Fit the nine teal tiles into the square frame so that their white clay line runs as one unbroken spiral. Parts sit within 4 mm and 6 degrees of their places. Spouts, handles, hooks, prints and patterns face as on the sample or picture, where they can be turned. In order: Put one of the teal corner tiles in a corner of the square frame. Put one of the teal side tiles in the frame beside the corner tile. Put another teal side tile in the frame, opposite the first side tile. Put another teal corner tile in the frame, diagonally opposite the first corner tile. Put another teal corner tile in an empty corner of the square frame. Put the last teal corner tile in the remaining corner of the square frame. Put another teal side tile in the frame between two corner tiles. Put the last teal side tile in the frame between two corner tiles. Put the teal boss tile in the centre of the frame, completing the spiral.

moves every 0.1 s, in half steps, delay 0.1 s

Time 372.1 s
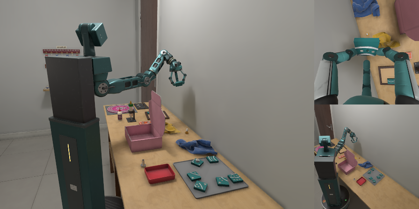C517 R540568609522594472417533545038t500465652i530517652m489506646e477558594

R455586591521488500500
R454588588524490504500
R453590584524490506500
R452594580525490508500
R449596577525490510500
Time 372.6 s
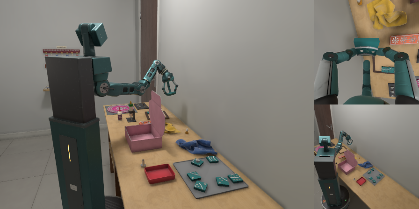C517 R528592633522597494412523541038t500465652i530517652m489506646e468576600

R448598573527490513500
R449600570528490517500
R450602568530490519500
R454602565531490521500
R456598558531490521500
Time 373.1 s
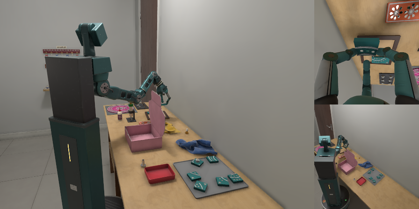C517 R514619653508598520407500536039t500465652i530517652m489506646e461591600

R458590551530492519500
R465572539525494516500
R475552528520496511500
R488532516512498507500
R495518505
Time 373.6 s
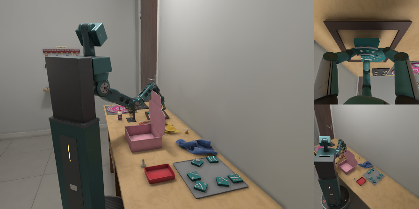C517 R504638665493591541406480528039t500465652i530517652m489506646e457603595

hold
hold
Ri480487492
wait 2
R502510499i480487492
R501518498i480487492
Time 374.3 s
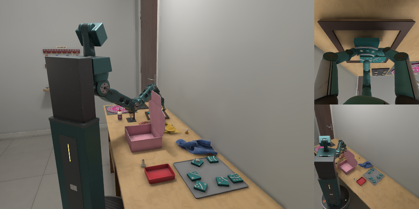C517 R504639665492591542406479528039t500465652i530517652m489506646e457605594

R499522498i480487492
R500520500i480487492
R500514500i480487492
R501508496t500513497i485490495
R501504496t500504499i495496499
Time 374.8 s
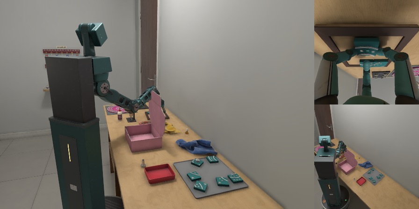C517 R504644665492591542406479528039t500465652i530517652m489506646e457606593

Rt500499500i501500500
Rm499501500
Rt500499500i501501500m498501501
Rt500498500i501501500m497502501
Rt500496500i503502500m496502501
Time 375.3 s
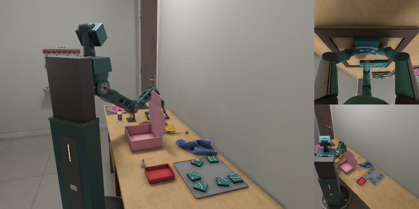C517 R504645664492591542406479528043t500463652i533519652m488507646e457607593

hold
Rm495503501
Rt500501500i499500500m487508504
Rm484509504
R500496500m486508504
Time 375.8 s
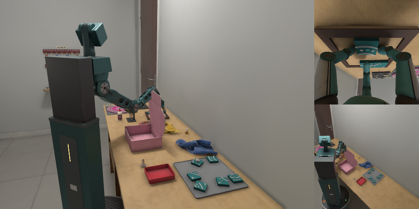C517 R504645664492591542406479528054t500460652i535520652m479512649e457607593

R500492500m491505502
hold
Rm497502501
hold
hold
R500492500
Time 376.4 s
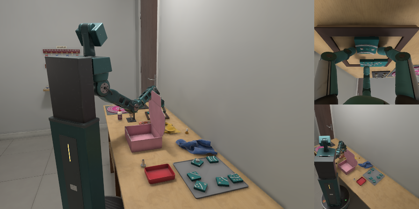C517 R504644664492591542406479528062t500460652i534520652m466519652e457606593

R500480500
R503452503498502499500
R510424506t500498500i502501500m498501500
R517396510500504500500
R524380510502506499500
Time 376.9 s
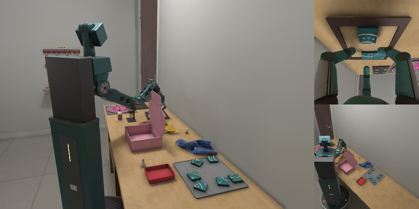C517 R505632665493591541407480529063t500460652i534520652m465520652e458602595

R525372508502506501500
R524368504505504503500
R525368499510504506500
R526368495515502508500
R528370490520500511500
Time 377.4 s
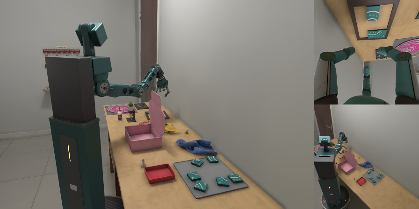C517 R512597666492588546409475533066t500459652i536521652m464521652e466580601

R531372485525498514500
R531372479527498515500
R530372473531498516500
R528374467534500518500
R529378461536502517500
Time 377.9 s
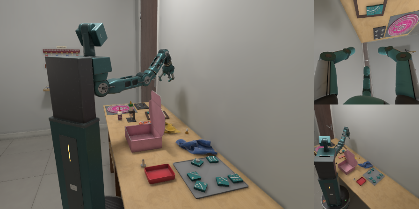C517 R519563662481573566413457523066t500459652i536521652m464521652e477558594

R528380453538504518500
R527384447541504520500
R528388438543506519500
R531394431543510519500
R531400423541514522500
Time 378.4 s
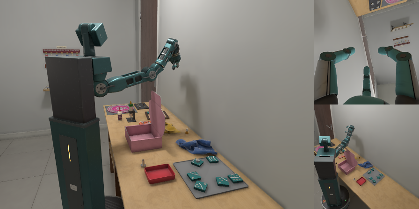C517 R527531649475541588423437507066t500459652i536521652m464521652e488546579

R531406417539514522500
R531412408538516525500
R531416404536520525500
R532424400535522528500
R532430398533522530500
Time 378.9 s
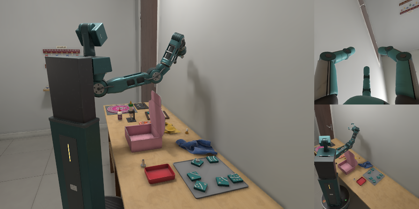C517 R535506625486504599438422494066t500459652i536521652m464521652e497545559

R533438393531524535500
R534444389529526538500
R535454387530526541500
R537462386529526546500
R538474384528526548500
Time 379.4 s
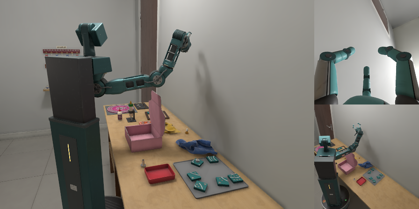C517 R545491596513476596465408482066t500459652i536521652m464521652e501547538

R538484384528528548500
R539500385528530550500
R539510387531532552500
R540524391531534552500
R541536395531536552500
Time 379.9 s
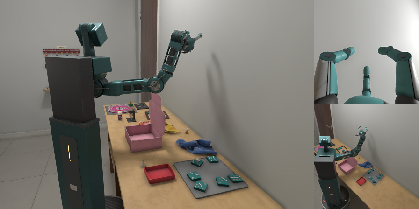C517 R556489565552467579501408461066t500459652i536521652m464521652e501551519

R541548401530536548500
R540558404529538546500
R538568406531540543500
R535574409530540541500
R530582413530540540500
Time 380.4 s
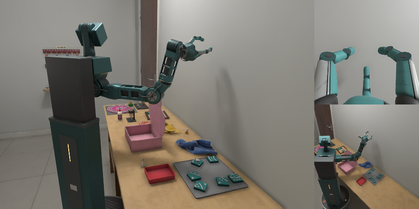C517 R568504538586479547518427434066t500459652i536521652m464521652e498563508

R524584414531540537500
R520590416531538537500
R517594419529538536500
R511596420528538534500
R508598423526538534500
